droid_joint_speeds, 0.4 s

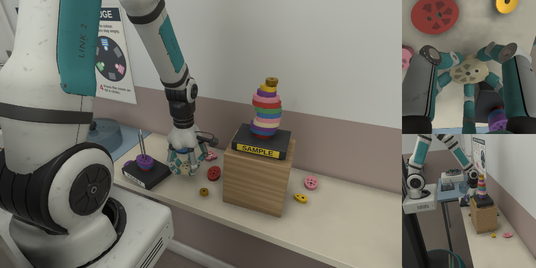R joints -4 19 132 0 30 -116, 443 30 42, 0 0 -100, -52 86 0, 45, tips 0 -27 146, 32 -11 146, 20 28 146, -17 24 146, -34 -12 146. Torso joints 637. Camera -78 -296 523, 76 40 -51, 45 -89 -3

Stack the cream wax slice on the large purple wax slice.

[0.00, -0.02, 0.00, 0.00, 0.02, 0.00, 0.81, 0.000, 0.000, 0.000, 0.000, 0.000, 0.000, 0.000, 0.000, 0.000, 0.000, 0.000, 0.000, 0.000, 0.000, 0.000, 0.000]
